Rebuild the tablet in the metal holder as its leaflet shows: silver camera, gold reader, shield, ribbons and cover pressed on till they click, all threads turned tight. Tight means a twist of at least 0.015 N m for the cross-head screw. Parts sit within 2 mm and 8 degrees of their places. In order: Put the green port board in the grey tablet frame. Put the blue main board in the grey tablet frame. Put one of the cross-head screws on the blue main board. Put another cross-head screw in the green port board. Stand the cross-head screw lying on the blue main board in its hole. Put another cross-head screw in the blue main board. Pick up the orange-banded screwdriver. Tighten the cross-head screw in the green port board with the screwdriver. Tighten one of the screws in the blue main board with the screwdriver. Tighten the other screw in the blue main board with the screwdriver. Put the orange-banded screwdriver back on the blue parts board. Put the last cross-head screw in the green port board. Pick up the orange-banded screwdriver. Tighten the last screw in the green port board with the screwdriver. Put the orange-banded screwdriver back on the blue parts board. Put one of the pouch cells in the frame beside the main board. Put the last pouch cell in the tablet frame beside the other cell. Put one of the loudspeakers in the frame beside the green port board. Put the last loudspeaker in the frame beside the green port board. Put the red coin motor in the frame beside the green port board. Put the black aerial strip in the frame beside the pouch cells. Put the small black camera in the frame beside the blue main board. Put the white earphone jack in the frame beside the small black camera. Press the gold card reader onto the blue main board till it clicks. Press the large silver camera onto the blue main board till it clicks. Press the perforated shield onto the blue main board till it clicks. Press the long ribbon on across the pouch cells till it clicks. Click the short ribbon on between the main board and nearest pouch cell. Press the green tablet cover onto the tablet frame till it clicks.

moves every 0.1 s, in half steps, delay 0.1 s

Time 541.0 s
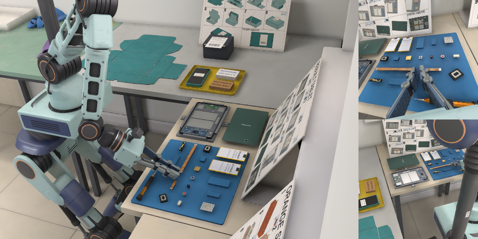C534 R481706480579561493491499400010e442580510

hold
hold
hold
hold
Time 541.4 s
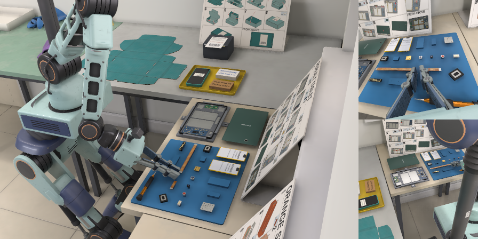C534 R481706480579561493491499400010e442580510

hold
hold
hold
hold
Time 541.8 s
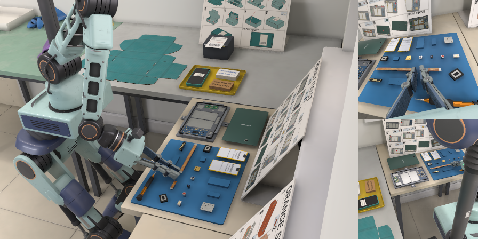C534 R481706480579561493491499400010e442580510

hold
hold
hold
hold
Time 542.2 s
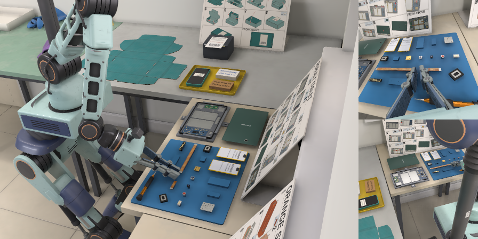C534 R481706480579561493491499400010e442580510

hold
hold
hold
hold
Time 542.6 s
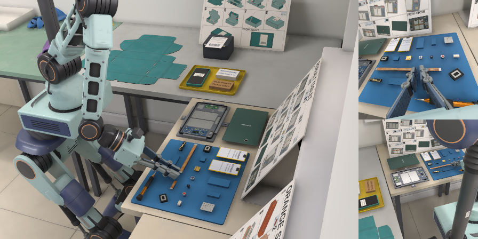C534 R481706480579561493491499400010e442580510

R501500498
R502500496
hold
R500502496
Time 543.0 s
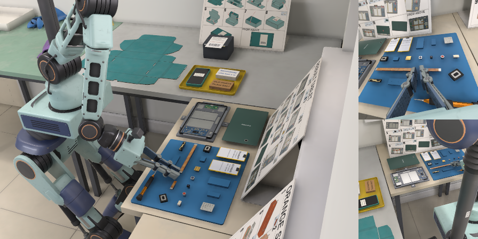C534 R481706480579561493491499400010e442580510

hold
R500500496
R502500496
hold
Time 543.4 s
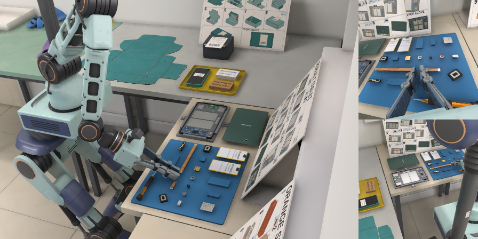C534 R481706479579561493491499400010e442581510

hold
hold
hold
hold
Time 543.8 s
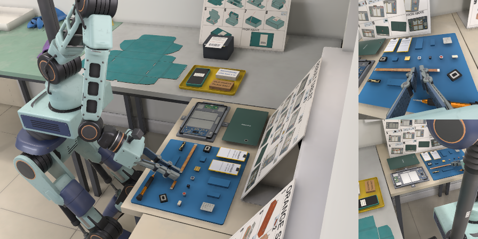C534 R481706479579561493491499400010e442581510

hold
hold
hold
hold
